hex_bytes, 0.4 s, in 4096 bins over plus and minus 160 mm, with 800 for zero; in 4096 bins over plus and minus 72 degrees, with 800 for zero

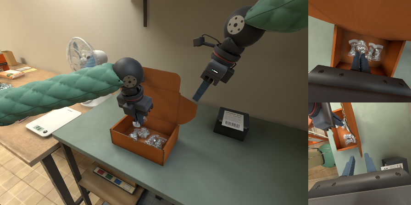R 147 225 425, -30 94 16, 47 1 88, 30. L -46 356 446, 11 97 21, 88 0 -47, 4. Base. Camera 452, 1 52 85, 100 -3 0

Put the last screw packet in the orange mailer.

8147FE7FA800800800BAD7A4819A738068097FCFED800800800
